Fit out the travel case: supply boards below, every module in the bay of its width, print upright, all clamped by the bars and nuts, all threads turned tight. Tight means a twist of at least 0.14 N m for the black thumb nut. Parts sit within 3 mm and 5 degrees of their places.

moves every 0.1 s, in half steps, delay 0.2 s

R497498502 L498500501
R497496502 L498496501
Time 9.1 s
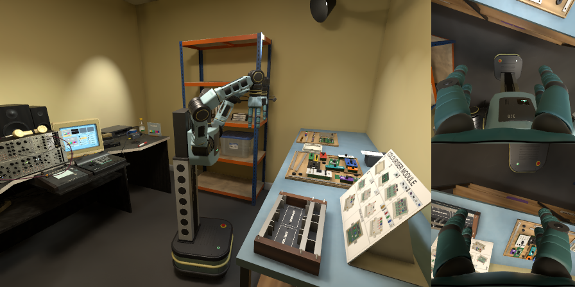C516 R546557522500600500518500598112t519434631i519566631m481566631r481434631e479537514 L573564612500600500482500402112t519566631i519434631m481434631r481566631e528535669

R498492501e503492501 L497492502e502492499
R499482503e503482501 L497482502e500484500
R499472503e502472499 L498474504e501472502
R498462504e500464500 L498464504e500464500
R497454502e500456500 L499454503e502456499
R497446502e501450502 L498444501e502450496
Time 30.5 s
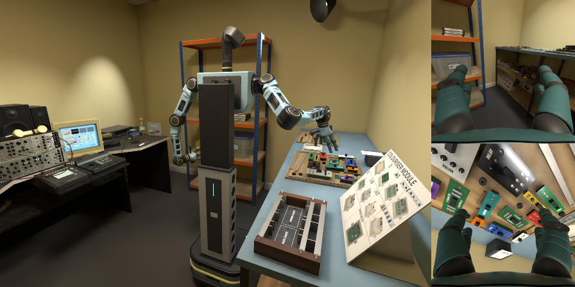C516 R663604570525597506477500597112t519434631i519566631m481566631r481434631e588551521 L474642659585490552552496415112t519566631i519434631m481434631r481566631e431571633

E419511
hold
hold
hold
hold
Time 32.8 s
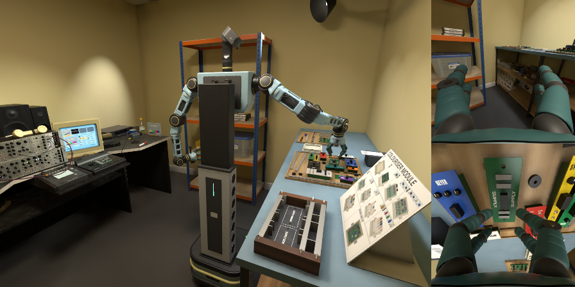C516 R692623591513597522415500553027t519480631i519523631m481523632r481477632e621548543 L474642659585490552552496415112t519566631i519434631m481434631r481566631e431571633

Rt500508498i500491497m500491497r500509497
R498500501t500504499i500493498m500493498r500507498
R498504501502500499500t500499500i500499500m500499500r500501500
R498508501i500503501m500503501r500497501
R498512499
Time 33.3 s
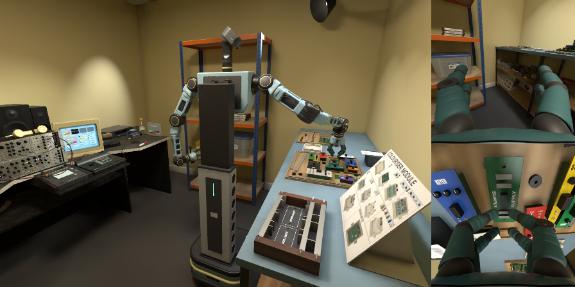C516 R692623591513597522415500553012t519486630i519514630m481514630r481486630e621548544 L474642659585490552552496415112t519566631i519434631m481434631r481566631e431571633

R498512499
R498512499
R498512501
R498512501
R498512501
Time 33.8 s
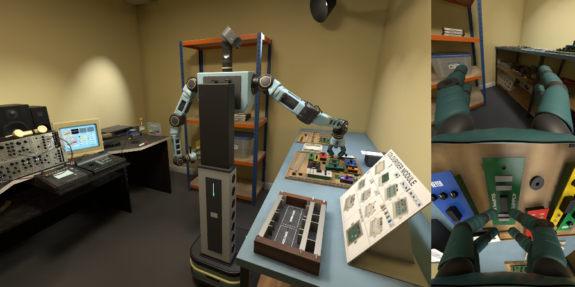C516 R692626591513597522415500553018t519483631i519517631m481517631r481483631e620550545 L474642659585490552552496415112t519566631i519434631m481434631r481566631e431571633

R498512499
R498512499
R498512501
R498512501
R498512501
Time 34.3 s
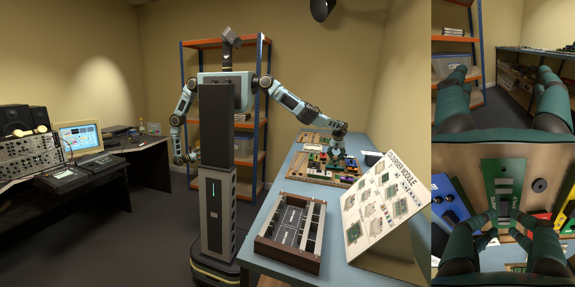C516 R692629591513597522415500553018t519483631i519517631m481517631r481483631e620551546 L474642659585490552552496415112t519566631i519434631m481434631r481566631e431571633

R498510501
R498506501
R498504501
R498504499
hold
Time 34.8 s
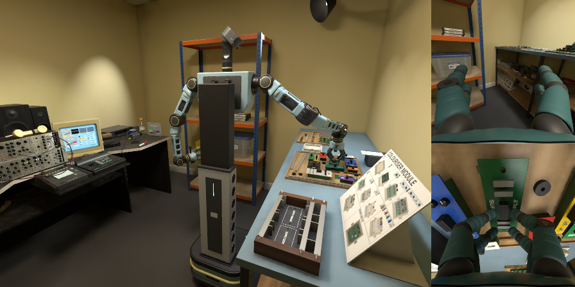C516 R692631591514597522415500553018t519483631i519517631m481517631r481483631e620552547 L474642659585490552552496415112t519566631i519434631m481434631r481566631e431571633

R498504499
R500498500
hold
hold
hold
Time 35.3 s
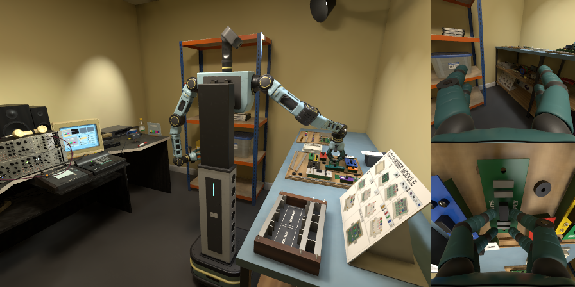C516 R692632591514597522415500553018t519483631i519517631m481517631r481483631e620552547 L474642659585490552552496415112t519566631i519434631m481434631r481566631e431571633

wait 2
R498500499t500504500i500496500m500496500r500504500
hold
Rt500505500i500496500m500496500r500504500
Rt500505500i500501500m500496500r500504500
Rt500505500m500496500r500504500
Rt500499500m500496500r500504500
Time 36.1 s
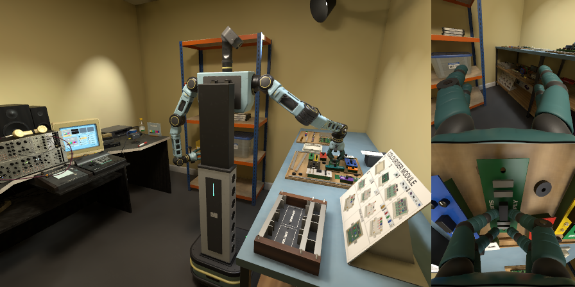C516 R692631591514597522415500553012t519487631i519515631m481513631r481487631e620552547 L474642659585490552552496415112t519566631i519434631m481434631r481566631e431571633

R498500501m500496500r500504500
Rm500496500r500504500
Rm500496500r500504500
Rt500501500
Rt500508497i500488496m500490495r500510495
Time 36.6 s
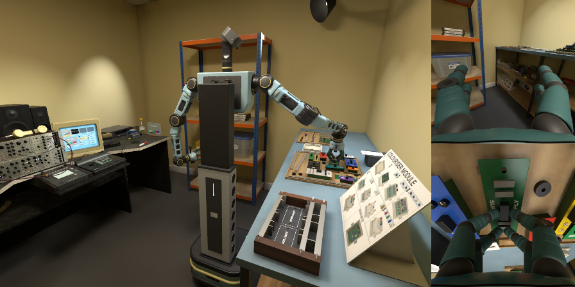C516 R692631591514597522415500553014t519487631i519517631m481507631r481493631e620552547 L474642659585490552552496415112t519566631i519434631m481434631r481566631e431571633

Rt500513495i500480492m500483491r500517491
R498494501
R498482501m500484491r500516491
R498466501t500511495i500482492m500483491r500517491
R498452501t500512494i500481491m500483490r500517490
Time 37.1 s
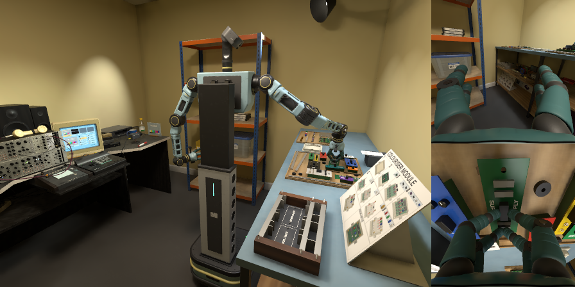C516 R692631591514597522415500553009t519489630i519514630m481505630r481495630e620551547 L474642659585490552552496415112t519566631i519434631m481434631r481566631e431571633

R498446499i500480491m500482490r500518490
R498452499t500514493i500478489m500480488r500520488
R498464501t500516493i500474487m500477486r500523486
R498480501t500517492i500472485m500475484r500525484
Rt500517491m500474483r500526483
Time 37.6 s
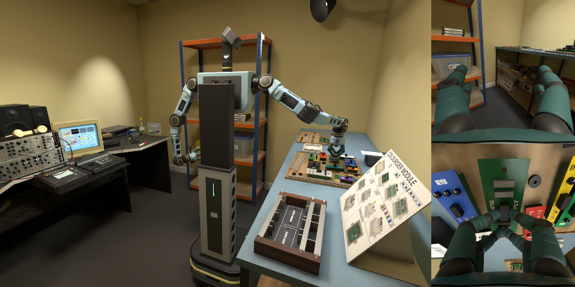C516 R692621591514597522415500553008t519490630i519514630m481505630r481495630e620548542 L474642659585490552552496415112t519566631i519434631m481434631r481566631e431571633

Rt500518491i500471484
Rm500473482r500527482
Rt500518490i500470482m500473481r500527481
Rt500519490i500469482m500472480r500528480
Ri500468481m500471479r500529479 B492499500
Rt500520489 B478497499
Ri500467480m500470479r500530479 B464496498
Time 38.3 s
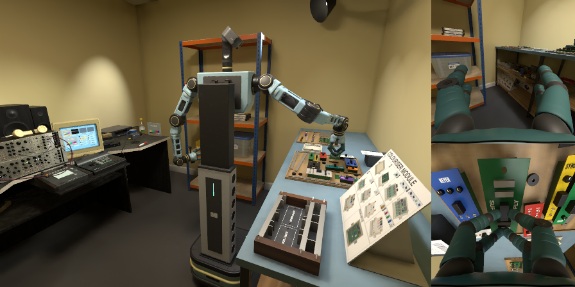C516 R692621590513597522415500553007t519490630i519514630m481505630r481495630e620547541 L474642658585491552552496415112t519566631i519434631m481434631r481566631e430571632

Rt500521489i500467479m500470478r500530478 B458496498
Rt500521488i500466478m500469477r500531477 B462496498
Ri500465478 B474497498
Rt500522488i500465477m500468476r500532476
hold
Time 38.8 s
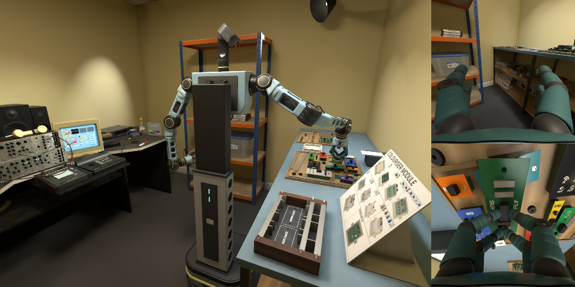C516 R685620569514596523416499554007t519490630i519514630m481505630r481495630e614547523 L468641639585490551551497414112t519566631i519434631m481434631r481566631e425571615

hold
hold
hold
hold
hold
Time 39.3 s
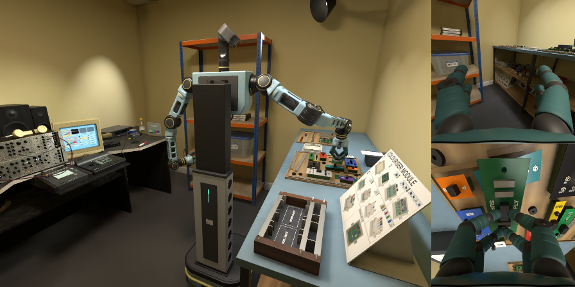C516 R686621572514597522416500554007t519490630i519514630m481505630r481495630e614547523 L468642641585491551551496414112t519566631i519434631m481434631r481566631e425571615

hold
hold
Re495508504
Re485530513
Re473552524
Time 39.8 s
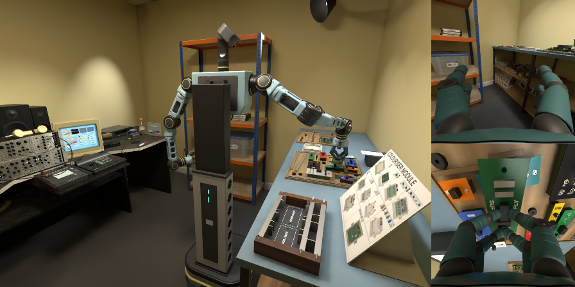C516 R686621572514597522416500554007t519490630i519514630m481505630r481495630e614548523 L468642641585491551551496414112t519566631i519434631m481434631r481566631e425571615

Re468564536
Re468560542
hold
hold
hold
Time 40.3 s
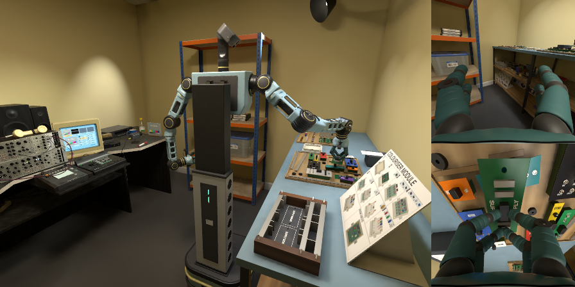C516 R686620571514596523416499554007t519490630i519514630m481505630r481495630e608558530 L468642641585491551551496414112t519566631i519434631m481434631r481566631e425571615

hold
R491482484500516500500e484508488
R482466466500536500500e468514474
R467462441500566500500e442524462
R456470419500594500500
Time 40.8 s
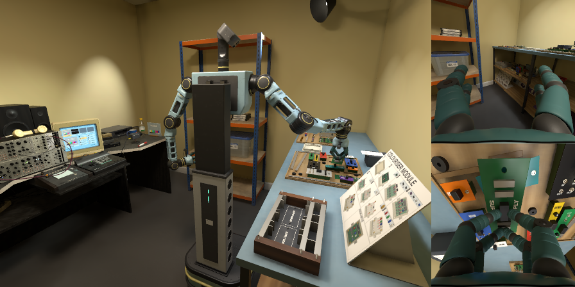C516 R685618569515596521420499560007t519490630i519514630m481505630r481495630e606560528 L468642641585491551551496414112t519566631i519434631m481434631r481566631e425571615

R446482403500614500500
R441490394500624500500
R436496391498628501500
R431498388498628501500e414536505
R425500386498630501500
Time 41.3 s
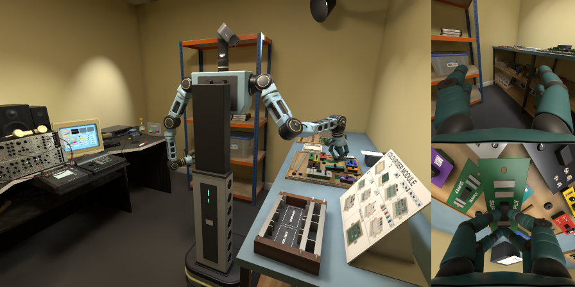C516 R674614549526596505486499599007t519490630i519514630m481505630r481495630e588567522 L468642641585490551551496414112t519566631i519434631m481434631r481566631e425571615

R419500381498630501500
R410500380498630501500
R403500378498630501500
R397502375498628501500
R390502373499626502500i500464476
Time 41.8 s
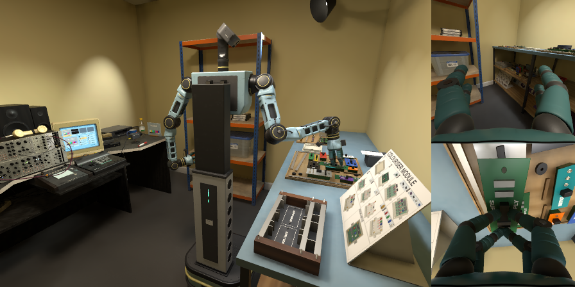C516 R655614521518597481578498562007t519490630i519514630m481505630r481495630e571573526 L468642641585490551551496414112t519566631i519434631m481434631r481566631e425571615

R383502373499620502500
R382500375499612502500
R379500378499600502500
R380500382499588502500
R378500385499572502500
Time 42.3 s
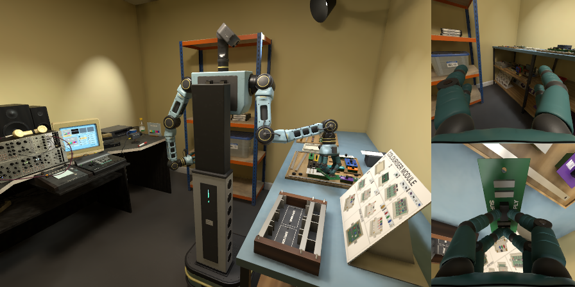C516 R630614495497597475599499485007t519490630i519514630m481505630r481495630e561575530 L468642641585490551551496414112t519566631i519434631m481434631r481566631e425571615

R379500386499556502500
R378500389498538501500
R378500391498524501500e446482486
R379498393e446478484
R379498395
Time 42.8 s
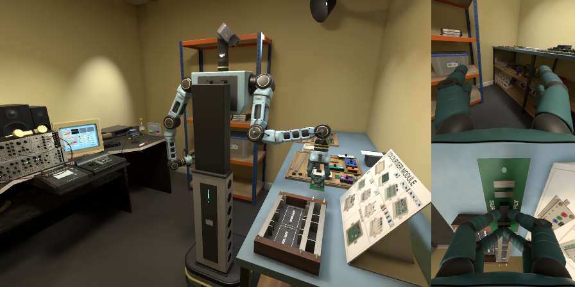C516 R606615473489597478589499454007t519490630i519514630m481505630r481495630e550573528 L468642641585490551551496414112t519566631i519434631m481434631r481566631e425571615

R379498395
R382498396
R393498407
R411500421
R440514448
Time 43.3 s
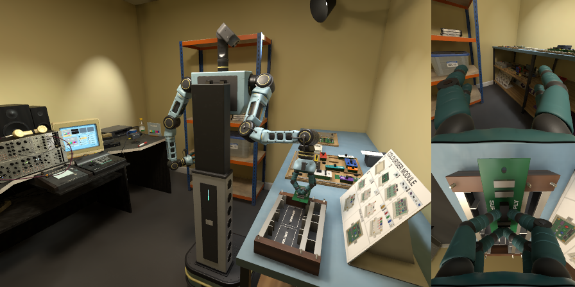C516 R581615451488597478588500452007t519490630i519514630m481505630r481495630e540566523 L468642641585490551551496414112t519566631i519434631m481434631r481566631e425571615

R467526470
R487526491
R498516499
hold
hold
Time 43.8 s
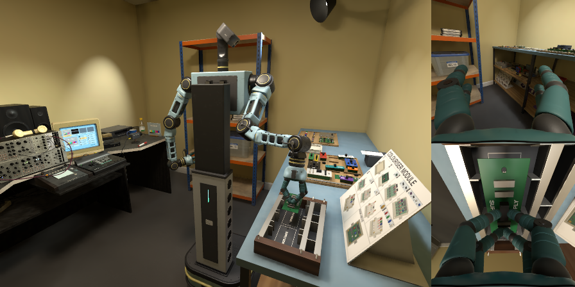C516 R573618444488597477588499452007t519490630i519514630m481505630r481495630e539564521 L468642641585490551551496414112t519566631i519434631m481434631r481566631e425571615

hold
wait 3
R505500503
hold
hold
R503498503
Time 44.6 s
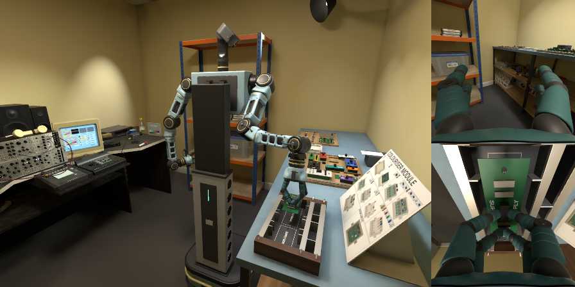C516 R573619444488597477588499452007t519490630i519514630m481505630r481495630e539565521 L468642641585490551551496414112t519566631i519434631m481434631r481566631e425571615

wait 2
R501500502
R501506504
R504518505499500498500
R504532505t500521489i500464475
R503544503
R503548503499500498500
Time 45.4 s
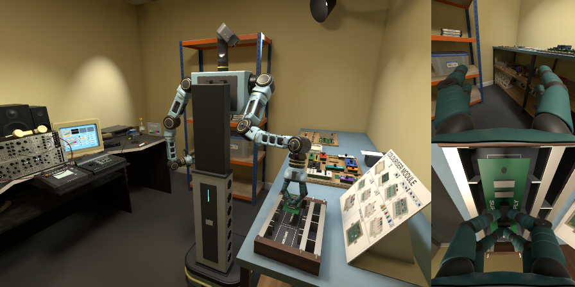C516 R573621444489597477588499452007t519490630i519514630m481505630r481495630e539565522 L468642641585490551551496414112t519566631i519434631m481434631r481566631e425571615

R502546501
R502536501
hold
R501508504
hold
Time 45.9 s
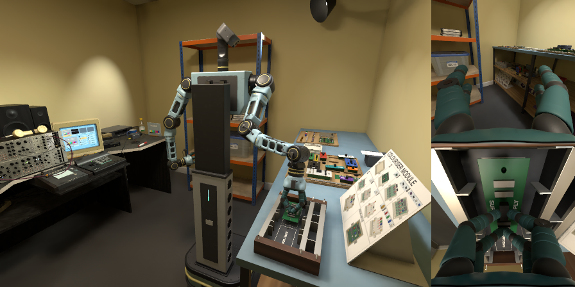C516 R574630444490597477588498452007t519490630i519514630m481505630r481495630e541566522 L468642641585490551551496414112t519566631i519434631m481434631r481566631e425571615

hold
hold
hold
R502502499502500499500
R502504499504500499500
R502506499
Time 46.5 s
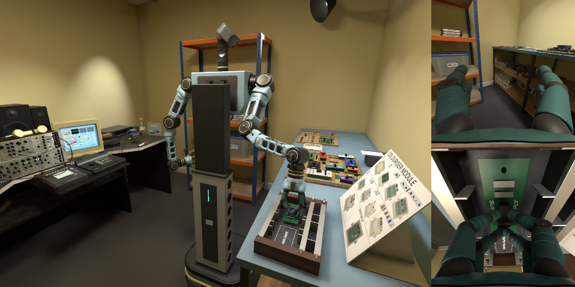C516 R574631444490597477588498452007t519490630i519514630m481505630r481495630e541566522 L468642641585490551551496414112t519566631i519434631m481434631r481566631e425571615

R500508500
R501508502
R501508502
R501508502
R501508502
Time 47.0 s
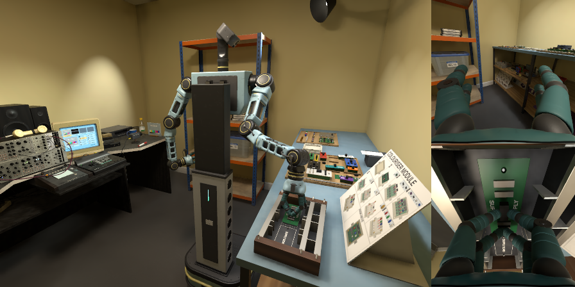C516 R574632444490597479588498452007t519490630i519514630m481505630r481495630e542566522 L468642641585490551551496414112t519566631i519434631m481434631r481566631e425571615

R502506501
R502506501
hold
hold
hold
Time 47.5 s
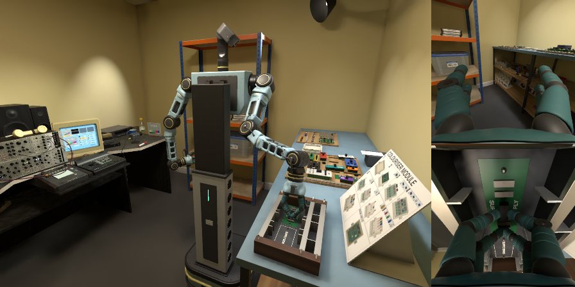C516 R574634444490597479588498452007t519490630i519513630m481505630r481495630e542567522 L468642641585490551551496414112t519566631i519434631m481434631r481566631e425571615

hold
R501502502
R501504502
hold
R501506502
hold
R502500501
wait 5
Rt500520490i500465477m500469477r500531477
R501498502t500510496i500482491m500484491r500516491
Rt500499500i500501500m500501500r500499500
Rt500498500i500502500m500502500r500498500
R500498500t500496500i500504500m500504500r500496500
Rt500496500i500504500m500504500r500496500
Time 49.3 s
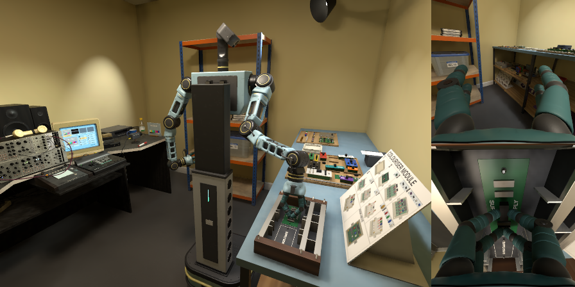C516 R574634444490597479588498452011t518488630i519516630m481507630r481493630e542567522 L468642641585490551551496414112t519566631i519434631m481434631r481566631e425571615

hold
Ri500501500m500507500r500493500
Ri500498500m500507500r500493500
R502486501t500499501m500506501r500494501
R503462503
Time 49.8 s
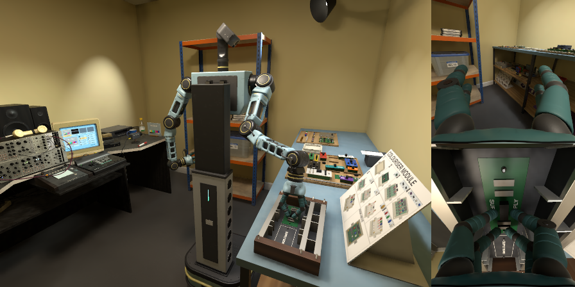C516 R574633444490597479588498452018t518484630i519518630m481515630r481485630e542566521 L468642641585490551551496414112t519566631i519434631m481434631r481566631e425571615

R505434505t500499501i500500501
R509410510t500499500
R532406526m500501500
R564420551
R593446574
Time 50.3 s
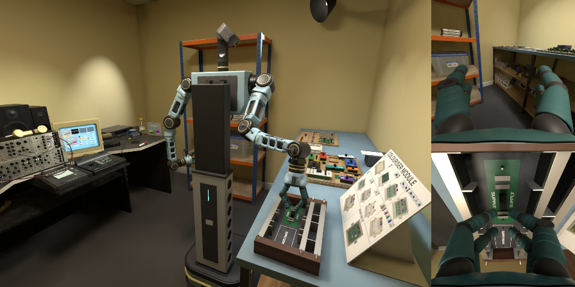C516 R577618446491597478588498452019t518483631i519518631m481517631r481483631e539565521 L468642641585490551551496414112t519566631i519434631m481434631r481566631e425571615

R613468591
R623482597502496499500e550530515
R627490599502492499500
R629492599502486499500
R629494599500480500500
